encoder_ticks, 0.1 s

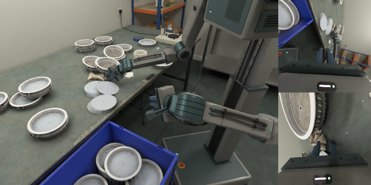R joints 8 9 73 -29 -40 -39, 637 -414 777, 66 -43 -62, -52 34 -79, 28. L joints -3 22 115 75 -80 -151, 462 172 1002, 24 -83 -51, 10 -50 86, 12. Torso joints 880. Camera 607 657 1412, -15 -79 -59, -98 19 -1
2138,2152,2877,1716,1596,1606,28,2016,2301,3361,2906,1137,331,12,880

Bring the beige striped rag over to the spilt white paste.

2153,2156,2853,1717,1606,1609,28,2018,2299,3360,2905,1135,331,12,880
